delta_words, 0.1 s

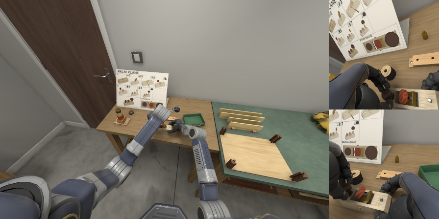R 35 603 453, -66 74 13, 18 -1 98, 32, tips 16 23 124, 25 70 125, 6 70 125, -10 43 56, -22 42 51. L -49 564 465, 0 100 0, 41 1 -91, 22, tips 15 -28 124, 24 -64 126, 6 -65 125, -10 -40 66, -21 -39 59. Base. Head 6 43. Camera 625, 0 68 73, 100 0 0

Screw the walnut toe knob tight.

R down 2 tipaway 0 close 15t503534488i498483495m499485494r500499500l500500500 L near 1 cw 27 close 17t501489497i499505498m500504498r500500498l500500497 B500500500 E500500
